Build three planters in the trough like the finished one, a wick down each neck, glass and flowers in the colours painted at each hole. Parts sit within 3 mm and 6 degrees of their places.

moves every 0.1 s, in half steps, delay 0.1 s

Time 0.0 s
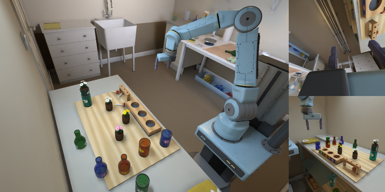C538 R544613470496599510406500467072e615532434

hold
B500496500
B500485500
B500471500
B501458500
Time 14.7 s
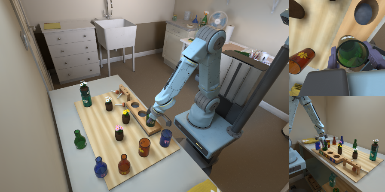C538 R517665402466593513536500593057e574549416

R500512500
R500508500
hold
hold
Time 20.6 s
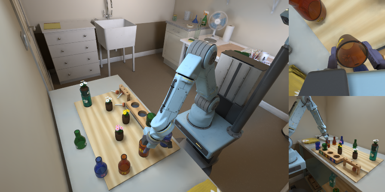C538 R512671358467594493482501598057e562559398

R500464500
R500438504500502500500
R499418510500506500500
R498404524500510500500
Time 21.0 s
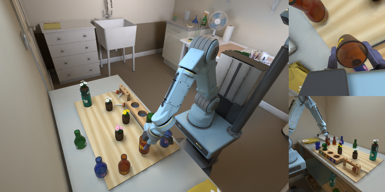C538 R512661358467594494483501599057e565556403

R496404536500512500500
R495412552500512498500
R494422565500512498500
R491438577500512500500
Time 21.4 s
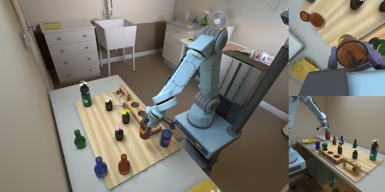C538 R511641367467594496492501600057e576549415

R492452589502512500500
R490468599502512500500
R490484601500512500500
R490500601500512500500
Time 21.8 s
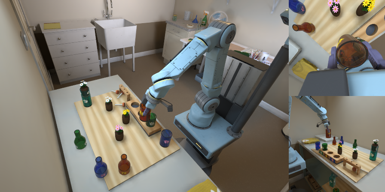C538 R509632387467594500501501600057e586545423

R492514601500512500500
R492530595502512498500
R494546591502512498500
R493562579500512500500
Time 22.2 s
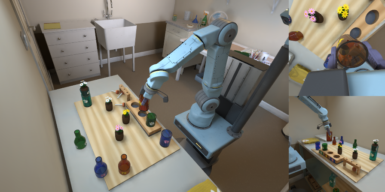C538 R507636408468595503510501600057e589544427

R496570562500512500500
R497570540502510500500
R499560522502506500500
R501542510
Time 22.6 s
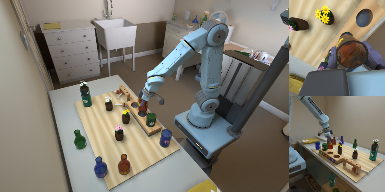C538 R506651420468595505517500598057e581546429

R502528504e476506504
R500514500
R500504500
hold
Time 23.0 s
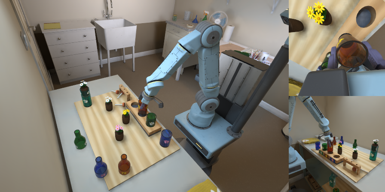C538 R506657421468595506518500598057e575547429

hold
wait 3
R500502502500500502500
R500504502500500504500
R500508502
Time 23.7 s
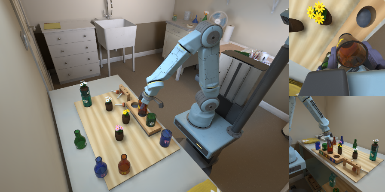C538 R506657421468594506518500598057e575547429

R500510500
R500512500
R500510500
R500510500
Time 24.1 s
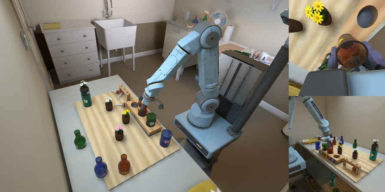C538 R506659421466594505518501598057e573548428

R500510500
R500512500
R500512500
R500516500
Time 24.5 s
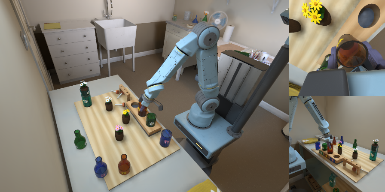C538 R506662421467594505518501598057e571549427

R500518500
R500518500
R500514500
R500510502
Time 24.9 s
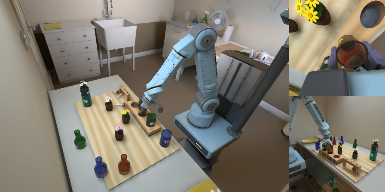C538 R506665421467594505518501598057e568550425

R500508500
hold
hold
hold
